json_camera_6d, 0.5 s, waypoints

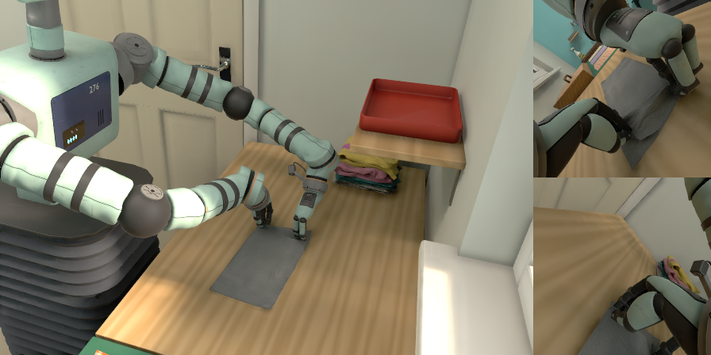R -11 122 1168, 4 87 50, 38 -48 79, 0, tips 13 36 102, 17 47 104, 3 46 104. L 89 145 1136, -1 86 51, 37 -47 80, 0, tips 13 -40 101, 18 -45 104, 3 -44 103. Base. Camera 723, 2 -85 -52
{"right": {"position": [-0.011, 0.122, 1.168], "rotation": [-0.923, -0.157, 0.351, 0.382, -0.476, 0.792], "gripper": 0.000, "thumb": [0.013, 0.036, 0.102], "index": [0.017, 0.047, 0.104], "middle": [0.003, 0.046, 0.104]}, "left": {"position": [0.089, 0.145, 1.136], "rotation": [-0.930, -0.195, 0.310, 0.366, -0.472, 0.802], "gripper": 0.000, "thumb": [0.013, -0.040, 0.101], "index": [0.018, -0.045, 0.104], "middle": [0.003, -0.044, 0.103]}, "base": [0.000, 0.000, 0.000]}

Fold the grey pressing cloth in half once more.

{"right": {"position": [-0.011, 0.124, 1.168], "rotation": [-0.923, -0.157, 0.351, 0.382, -0.474, 0.793], "gripper": 0.000, "thumb": [0.015, 0.048, 0.097], "index": [0.017, 0.038, 0.100], "middle": [0.004, 0.043, 0.103]}, "left": {"position": [0.091, 0.136, 1.134], "rotation": [-0.930, -0.211, 0.301, 0.365, -0.435, 0.823], "gripper": 0.018, "thumb": [0.013, -0.023, 0.105], "index": [0.018, -0.054, 0.106], "middle": [0.003, -0.052, 0.105]}, "base": [0.000, 0.000, -0.001]}
